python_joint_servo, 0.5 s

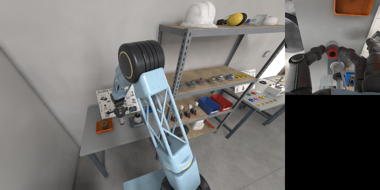R joints -19 30 0 114 0 34 19, 632 192 920, 3 0 -100, 100 0 3, 36, tips 0 -31 175, 30 99 174, 0 28 178, -30 95 176. Torso joints 493. Camera 23 179 1657, 76 -22 -61, -28 -96 0
arm.servo_j([-0.334, 0.524, -0.007, 1.986, -0.008, 0.598, 0.330])
arm.gripper.move(0.036)
arm.move_thumb(0.000, -0.031, 0.175)
arm.move_index(0.030, 0.099, 0.174)
arm.move_middle(0.000, 0.028, 0.178)
arm.move_ring(-0.030, 0.095, 0.176)
torso.move(0.493)

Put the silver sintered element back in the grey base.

arm.servo_j([-0.240, 0.351, -0.014, 2.036, -0.001, 0.728, 0.224])
arm.gripper.move(0.021)
arm.move_thumb(0.000, -0.014, 0.170)
arm.move_index(0.030, 0.095, 0.176)
arm.move_middle(0.000, 0.003, 0.169)
